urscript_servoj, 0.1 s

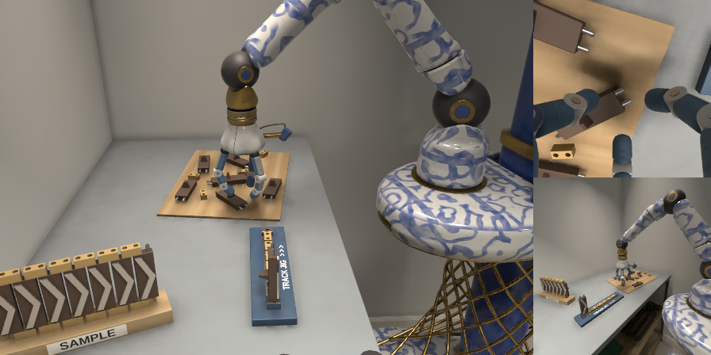R joints 30 32 29 104 -19 50 -48, 511 -62 913, 0 0 -100, 56 83 0, 44, tips 0 -30 146, 26 15 147, -26 15 147. Torso joints 519. Base. Camera 678 843 1375, -21 -88 -43, -97 24 -1
servoj([0.5263, 0.5538, 0.5009, 1.8126, -0.3328, 0.8648, -0.8398])
rq_move(176)
set_thumb([0.000, -0.030, 0.146])
set_index([0.026, 0.015, 0.147])
set_middle([-0.026, 0.015, 0.147])
set_torso([0.519])
set_base([0.000, 0.000, 0.0000])

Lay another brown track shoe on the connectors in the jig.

servoj([0.5207, 0.5611, 0.4964, 1.8134, -0.3377, 0.8565, -0.8332])
set_thumb([0.000, -0.030, 0.147])
set_index([0.025, 0.015, 0.147])
